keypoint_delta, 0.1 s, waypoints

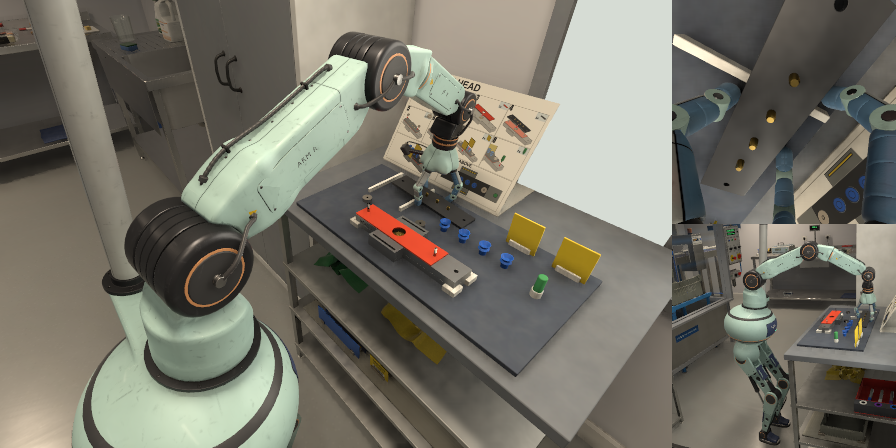R 247 564 844, -6 100 5, 78 2 63, 77, tips 0 -50 147, 38 22 147, -39 23 147. Base. Camera 597, -1 62 79, 100 2 0

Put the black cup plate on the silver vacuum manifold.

R500500500506500505494500495t500506499i496497499m506496499 B499500500
